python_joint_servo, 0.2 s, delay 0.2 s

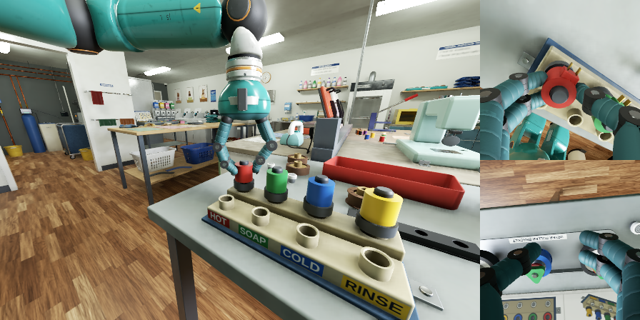R joints 120 88 -110 112 110 -77 -59, 404 -337 142, 1 0 -100, -15 99 0, 40, tips 0 -29 146, 12 28 147, -12 28 146. L joints 80 83 -66 121 -82 86 9, 378 276 92, 1 -1 -100, 66 -75 1, 23, tips 0 21 144, 12 -21 146, -12 -19 146. Torso joints 485. Base. Camera 171 67 188, 66 70 -28, 73 -68 0
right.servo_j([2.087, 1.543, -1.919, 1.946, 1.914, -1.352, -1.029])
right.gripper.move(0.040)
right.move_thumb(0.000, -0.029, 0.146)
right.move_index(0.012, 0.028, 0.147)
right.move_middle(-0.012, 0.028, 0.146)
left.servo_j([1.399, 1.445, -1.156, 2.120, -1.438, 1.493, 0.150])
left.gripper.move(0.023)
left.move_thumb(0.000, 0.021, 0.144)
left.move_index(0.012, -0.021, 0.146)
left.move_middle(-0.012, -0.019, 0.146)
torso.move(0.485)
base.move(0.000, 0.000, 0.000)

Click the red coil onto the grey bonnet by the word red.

right.servo_j([2.095, 1.543, -1.915, 1.945, 1.915, -1.357, -1.026])
right.move_middle(-0.012, 0.027, 0.146)
left.servo_j([1.375, 1.439, -1.169, 2.120, -1.463, 1.469, 0.149])
left.gripper.move(0.008)
left.move_thumb(0.000, -0.005, 0.132)
left.move_index(0.012, 0.002, 0.138)
left.move_middle(-0.012, 0.001, 0.138)
torso.move(0.483)
